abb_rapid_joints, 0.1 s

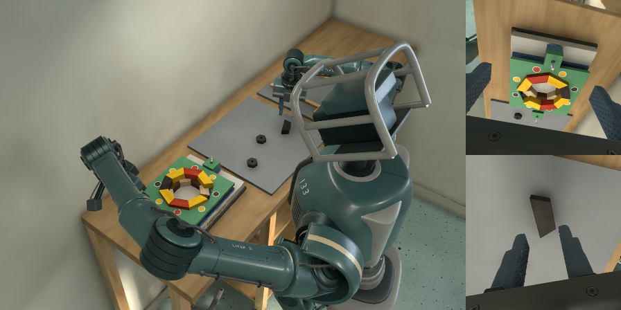R joints 113 101 -113 111 -94 91 92, 314 -499 95, 1 1 -100, -99 -14 -1, 35. L joints 128 31 -126 80 -40 78 108, 510 157 256, -7 -28 -96, 97 -26 0, 110. Torso joints 405. Base. Camera 6 758 1139, 27 -66 -70, -93 -38 0
T_ROB_R: MoveAbsJ [113.3,101.3,-112.9,111.0,-93.5,91.1,92.4], vmax, fine, tool0;
T_ROB_R: g_MoveTo 34.7;
T_ROB_L: MoveAbsJ [127.6,31.5,-126.0,79.5,-40.5,78.0,108.5], vmax, fine, tool0;
T_ROB_L: g_MoveTo 110.0;
Set_torso [404.8];
Set_base [0.0,0.0,0.0];

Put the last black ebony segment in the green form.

T_ROB_R: MoveAbsJ [114.1,102.4,-114.4,110.1,-94.9,90.7,92.1], vmax, fine, tool0;
T_ROB_L: MoveAbsJ [127.5,31.5,-126.1,79.7,-40.6,77.8,108.5], vmax, fine, tool0;
Set_torso [405.8];
Set_base [0.1,-0.1,0.0];
